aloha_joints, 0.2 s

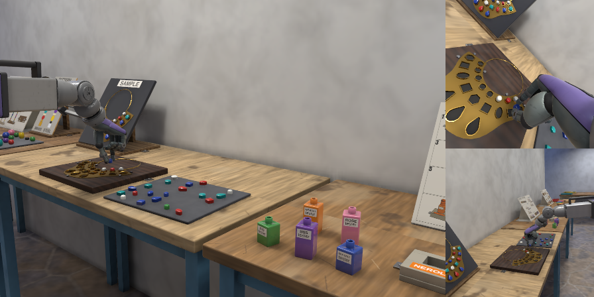R joints -4 87 119 -3 -50 4, 758 56 72, 0 -1 -100, 100 1 -1, 0, tips 15 38 122, 16 63 122, 7 35 82, -8 31 75, -17 32 67. Torso joints 589. Base. Camera -114 -868 363, 84 51 -21, 52 -86 0
[-0.067, 1.512, 0.119, -0.048, -0.872, 0.072, 0.00, 0.015, 0.038, 0.122, 0.016, 0.063, 0.122, 0.007, 0.035, 0.082, -0.008, 0.031, 0.075, -0.017, 0.032, 0.067, 0.589, 0.000, 0.000, 0.000]

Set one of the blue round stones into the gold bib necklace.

[-0.135, 1.506, 0.128, -0.096, -0.869, 0.158, 0.00, 0.015, 0.041, 0.121, 0.016, 0.061, 0.122, 0.007, 0.035, 0.082, -0.009, 0.030, 0.074, -0.017, 0.031, 0.068, 0.589, 0.000, 0.000, 0.000]
